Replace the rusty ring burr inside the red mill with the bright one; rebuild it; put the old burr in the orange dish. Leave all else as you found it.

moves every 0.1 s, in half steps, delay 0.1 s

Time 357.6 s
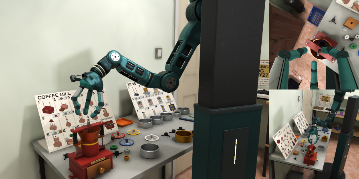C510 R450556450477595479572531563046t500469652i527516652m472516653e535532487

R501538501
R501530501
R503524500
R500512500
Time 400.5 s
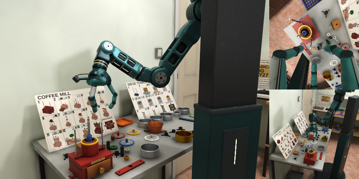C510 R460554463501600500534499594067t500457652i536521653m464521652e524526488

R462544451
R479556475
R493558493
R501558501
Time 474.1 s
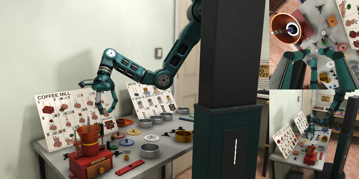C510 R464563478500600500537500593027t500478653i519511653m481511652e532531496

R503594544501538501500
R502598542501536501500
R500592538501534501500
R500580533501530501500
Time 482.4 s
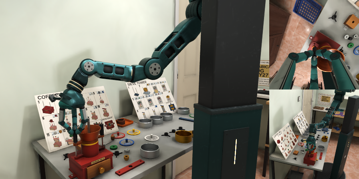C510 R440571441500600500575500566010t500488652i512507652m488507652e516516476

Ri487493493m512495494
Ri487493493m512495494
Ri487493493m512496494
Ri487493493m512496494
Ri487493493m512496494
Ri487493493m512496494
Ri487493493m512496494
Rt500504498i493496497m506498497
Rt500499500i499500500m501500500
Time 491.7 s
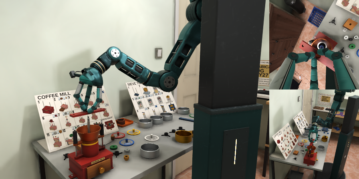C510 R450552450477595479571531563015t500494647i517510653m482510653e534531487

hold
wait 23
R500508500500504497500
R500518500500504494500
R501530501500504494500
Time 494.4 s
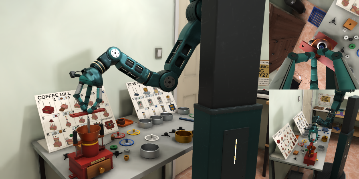C510 R450552450477595480572531562015t500494647i517510653m482510653e534531487

R501534501
R501534501
R500526500
R501520501
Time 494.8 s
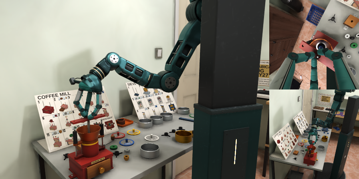C510 R450559450479596480574529561015t500494647i517510653m482510653e535532487

R501516501
R500516500
R500516500
R501518499
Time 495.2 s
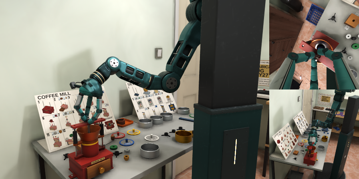C510 R450563450479596480574529561015t500494647i517510653m482510653e536533487

R500516500
R503510500
R501502501
hold
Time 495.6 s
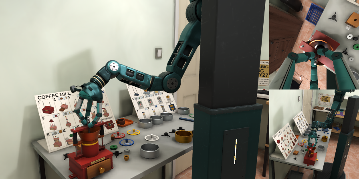C510 R450567450479596480574529561015t500494647i517510653m482510653e537533487

hold
hold
hold
hold
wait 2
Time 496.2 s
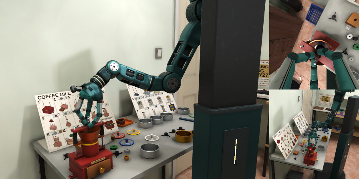C510 R450567450479596480574529561015t500494647i517510653m482510653e537533487

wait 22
Rm517490491
R500498500500498500500t500494502i488493493m512493494
Rt500485504i500500497m501499497
R500496500500500500500t500479505i507504499m494504499
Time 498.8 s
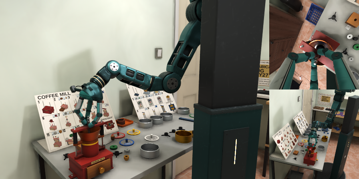C510 R450567450479596480574529561015t500494647i517510653m482510653e537533487

R500484500501502501500t500483504i509505500m492504500
R503468500503502503500i509505501m492505501
R503452500i504502501m496502501
R504444502
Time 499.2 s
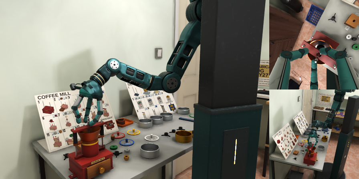C510 R450563450478596481573529561039t500472653i524514652m476514652e537533487

R520452509
R542468521
R568488534500502500500
R585500543
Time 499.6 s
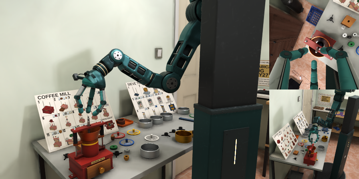C510 R454554452478596481573529561042t500471653i526515653m474515653e538533487

R593516547500502500500
R589532545500502500500
R581550542500502500500
R571564537500502500500
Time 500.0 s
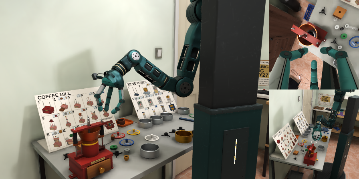C510 R472557461476595481574530560042t500471653i525515653m474515653e555540493

R556582527500502500500
R538594519500502500500
R522604512
R511606506
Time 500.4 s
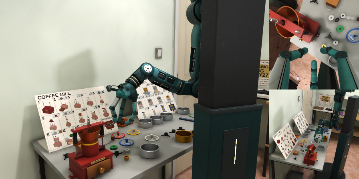C510 R483570466476595481575531559042t500471653i525515653m474515653e574542496

R506602503
R504590502
R504568502
R504544502499502501500
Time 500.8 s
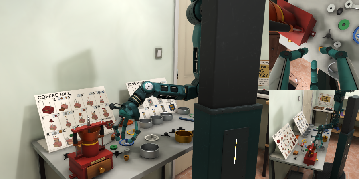C510 R486593468476595481575530559042t500471653i525515653m474515653e578541497

R501520501
R501508501500500500500
hold
hold
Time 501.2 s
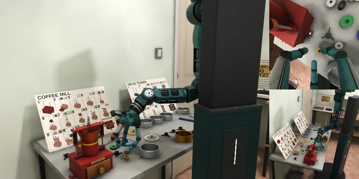C510 R486599468476595481575531558042t500471653i525515653m474515653e579541497

hold
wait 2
R500510500
R500524500
R500538500
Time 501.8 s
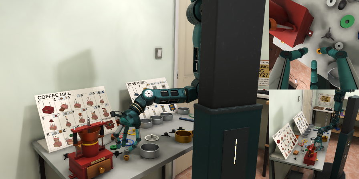C510 R486601468476595481575531558042t500471653i525515653m474515653e579541497

R501544501
R501538501
R500528500
R500522500
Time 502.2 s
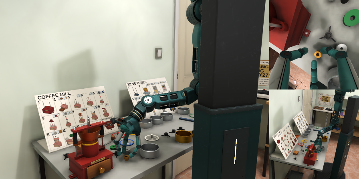C510 R486608468476595481575531558042t500471653i525515653m474515653e577541496

R500518500
hold
hold
hold
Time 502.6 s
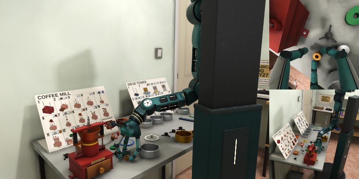C510 R486612468476595481575531558042t500471653i525515653m474515653e576541496

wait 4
Rt500507500i495497500m505497500
Rt500512500i490494500m510494500
Rt500513500i489494500m511494500
Rt500506500i493496500m510494500
Rt500501499i498499499m502499499
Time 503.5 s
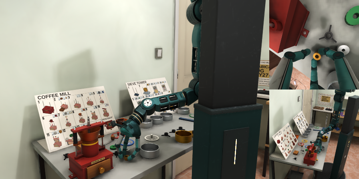C510 R486612468476595481575531558028t500479653i520512653m480512653e576541496

Rt500503498i494496496m506497496
Rt500506496i489494493m510494493
Rt500507496i488493493m512493493
Rm511494494
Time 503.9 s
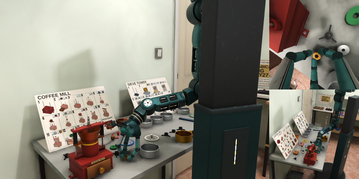C510 R486612468476595481575531558020t500486651i518510653m482510653e576541496

R500498500t500502499
R500484500i489494495
R500466500
R500452500
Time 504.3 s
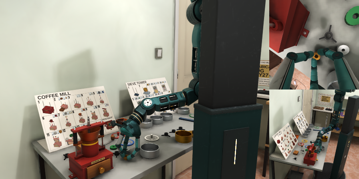C510 R486611468476595481575531558017t500490648i517510652m482510652e576541496

R500442500
R499426499
R497410497
R494396497
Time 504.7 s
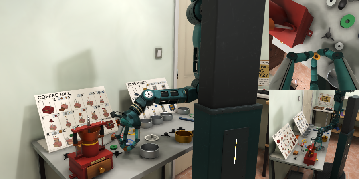C510 R486599468476595481575531558017t500490648i517510652m483510652e579541497

R493390498
R487388495
R482394490500498500500
R469408485
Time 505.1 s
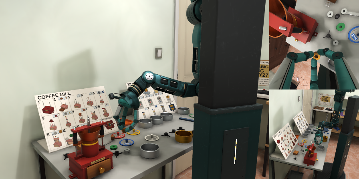C510 R485576467475595481575531558017t500490648i517510652m483510652e576541496

R458424479500498500500
R448442474500496500500
R441454470
R427460464499496499500
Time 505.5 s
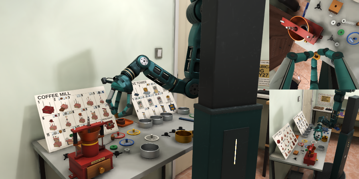C510 R477560463475595481574531560017t500490648i517510652m483510652e562541494

R416462458500496500500
R412470454500496500500
R416478458500496500500
R433490467
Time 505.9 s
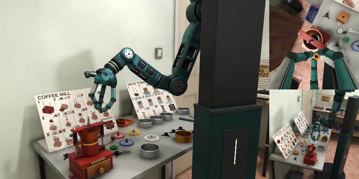C510 R461552455477595480573531562017t500490648i517510652m483510652e543536490

R455502479499498501500
R480506491
hold
hold
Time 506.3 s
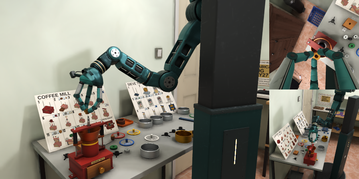C510 R450552450478595479572530563017t500490648i517510652m483510652e534531487

hold
hold
hold
hold
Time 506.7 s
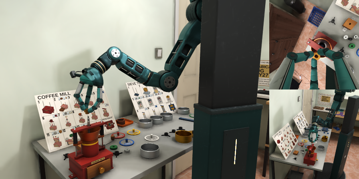C510 R450552450477595479571531563017t500490648i517510652m483510652e534531487

R504508502503500500500
R506518503507498499500
R506524503
R501526501
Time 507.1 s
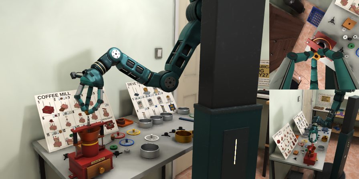C510 R451554451477596481571529564017t500490648i517510652m483510652e535532487

R500530500
R500534500
R500534500
R501530501
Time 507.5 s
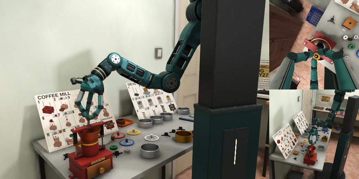C510 R451560451478596482571528564017t500490648i517510652m483510652e536533487

R501524501
R500518500
R500510500
hold
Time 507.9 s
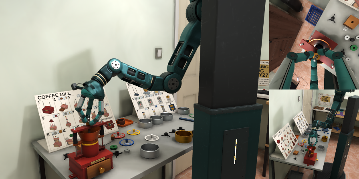C510 R451565451478596482571529564017t500490648i517510652m483510652e538533487

hold
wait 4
Rt500498501i490494496m509495496
Rt500492502i496498498m503498498
Rt500486504i503502500m497502500
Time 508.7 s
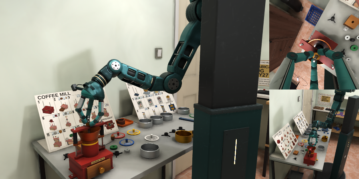C510 R451566451478596482571529564017t500489649i518510652m483510652e538534488

R500496500t500486503i505503500m495503500
R500482500499500499500i505503500m495503500
R500464500
R501450501499500499500m499501500
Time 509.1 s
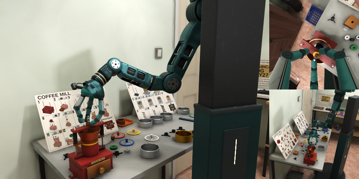C510 R451563451478596481571529564034t500475652i522513652m478513652e538533487

R507446507500496497500
R522458523502486496500
R538476541504476496500
R554496557506470495500
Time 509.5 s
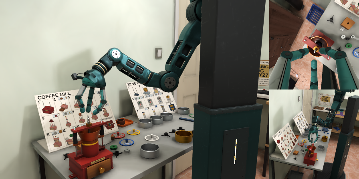C510 R454554454481596481567527569036t500474652i523513652m477513652e535532488

R560506564507464493500
R566520567509462492500
R566532567510462493500
R562552563510466493500
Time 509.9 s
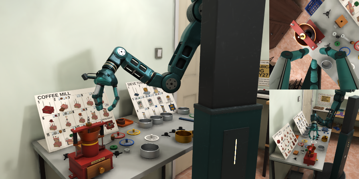C510 R465555465488598482552521583036t500474652i523513652m477513652e539534494

R555570555511470495500
R547586547511476495500
R540594539511480495500
R536600535513482496500
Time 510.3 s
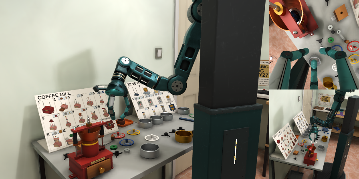C510 R477569477495599488533513594036t500474652i523513652m477513652e547538497

R534600534513484496500
R532594531511486497500
R527584529511488497500
R522566523509490497500
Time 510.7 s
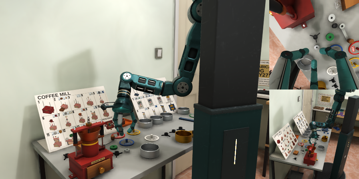C510 R485591485499600496521504598036t500474652i523513652m477513652e554539498

R515542516506494500500
R507520507
hold
hold
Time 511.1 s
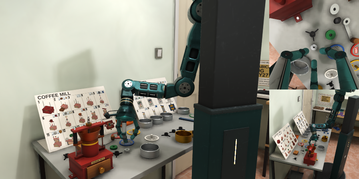C510 R488599488499600500517500599036t500474652i523513652m477513652e557540498

hold
R500500500
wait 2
R500514500
R500530500
R500544500
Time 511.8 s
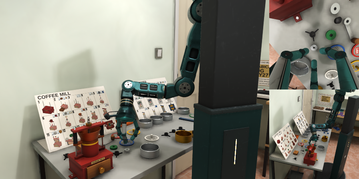C510 R488601488500600500517500599036t500474652i523513652m477513652e557540498

R500548500
R500544500500498500500
R500534500
R500526500500500500500
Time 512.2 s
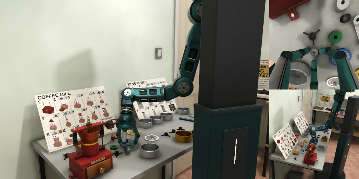C510 R488610488500600500516500599036t500474652i523513652m477513652e555540498

R500520500
hold
hold
R500500500
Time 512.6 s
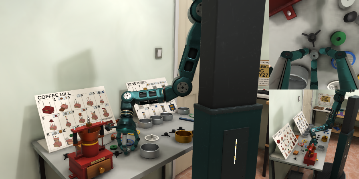C510 R488614488500600500517500599036t500474652i523513652m477513652e554539498

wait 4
Rt500505500i495497500m504498500
Rt500511500i491495500m509495500
Rt500511500i490494500m510495500
Rt500502499i497498499m502499499
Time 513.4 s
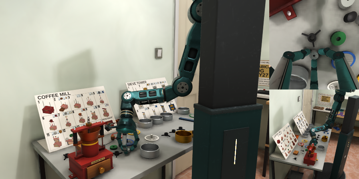C510 R488614488500600500517500599024t500481653i518510653m482511652e554539498

Rt500503497i494497496m505497496
Rt500507495i489494493m510494493
Ri490494495m510494495
Rt500505498i493496497m507496497
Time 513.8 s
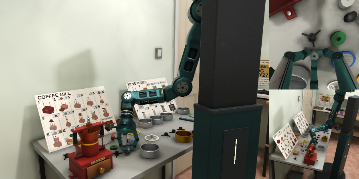C510 R488614488500600500517500599021t500482651i516509651m483510651e554539498

R500490500
R500474500
R500458500
R500446500
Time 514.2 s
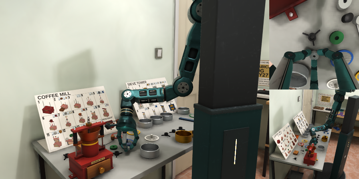C510 R488610488500600500517500599021t500482651i516509652m483510651e555540498

R495434494500504500500
R485420484500508500500i493496496m508495496
R474408475500512500500t500506498i491495496m509494496
R466400469500516500500t500507497i490494495m511493495
